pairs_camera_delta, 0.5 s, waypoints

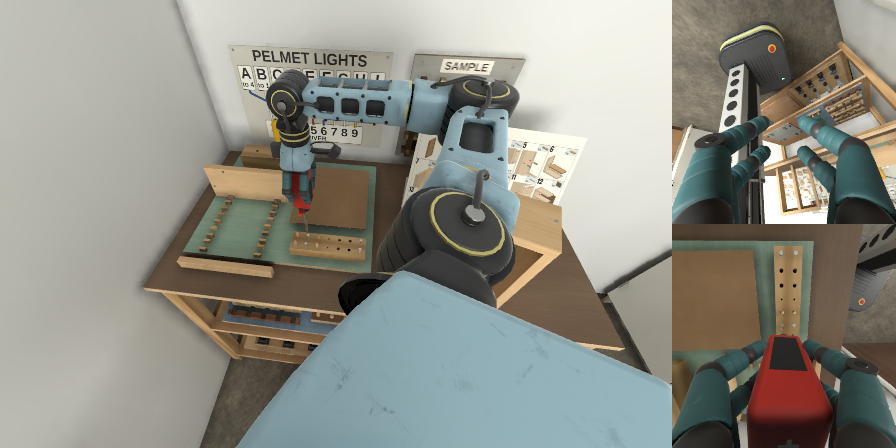R -80 -78 640, 0 67 75, -13 74 -66, 34, tips 19 -23 130, 19 27 130, -19 24 130, -19 -25 131. L -257 605 209, 30 13 95, -70 -64 31, 29, tips 19 22 131, 19 -23 131, -19 -23 131, -19 23 131. Base. Head -62 50. Camera 661, 0 -64 -77

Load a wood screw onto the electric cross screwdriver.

R: position x=+0 y=+3 z=+3 rotation rx=+0.0 ry=-0.2 rz=+0.2 grip=-14 thumb thumb_x=-1 thumb_y=+36 thumb_z=-18 index index_x=+2 index_y=-55 index_z=-46 middle middle_x=+2 middle_y=-53 middle_z=-44 ring ring_x=+2 ring_y=+54 ring_z=-44 | L: position x=+1 y=+0 z=+0 rotation rx=+0.2 ry=+0.0 rz=+0.0 grip=+1 thumb thumb_x=+0 thumb_y=+0 thumb_z=-1 index index_x=+0 index_y=-1 index_z=+0 middle middle_x=+0 middle_y=+0 middle_z=+0 ring ring_x=+0 ring_y=+0 ring_z=+0 | base forward=+0 left=+0 turn_left=+0.0
